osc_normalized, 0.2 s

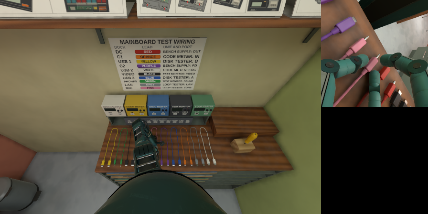R 362 66 21, -74 -1 -67, -35 86 37, 22, tips 0 -20 152, 17 10 152, -17 10 152. Base. Head 0 50. Camera 106 0 848, 64 0 -77, 0 -100 0

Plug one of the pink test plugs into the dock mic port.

[0.000, 0.000, 0.000, 0.000, 0.000, 0.000, 0.73, 0.000, 0.009, -0.002, -0.006, -0.010, -0.001, 0.013, -0.010, -0.001, 0.000, 0.000, 0.000, 0.000, 0.000]
